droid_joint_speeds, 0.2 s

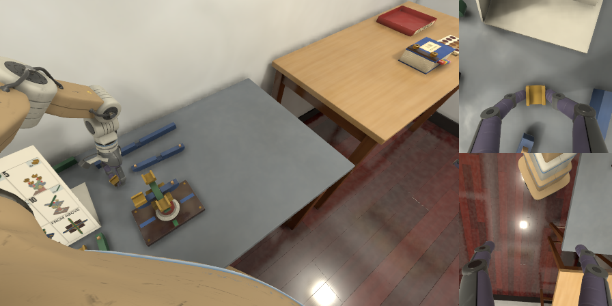R joints 136 39 -115 111 -84 34 95, 353 -292 422, 0 0 -100, 49 87 -1, 126, tips 0 -74 146, 0 74 147. L joints 67 47 -124 53 -55 15 1, 270 539 19, -29 6 -96, 22 97 0, 27, tips 0 22 146, 0 -21 147. Torso joints 602. Base. Head 23 54. Camera 83 29 701, 53 22 -82, 39 -92 0

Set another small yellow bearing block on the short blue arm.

[0.00, 0.00, 0.00, 0.00, 0.00, 0.00, 0.00, 0.00, 0.000, 0.000, 0.000, 0.000, 0.000, 0.000, 0.00, 0.00, 0.00, 0.00, 0.00, 0.00, 0.00, 0.92, 0.000, -0.028, -0.011, 0.000, 0.047, -0.020, 0.000, 0.000, 0.000, 0.00, 0.00, 0.00]
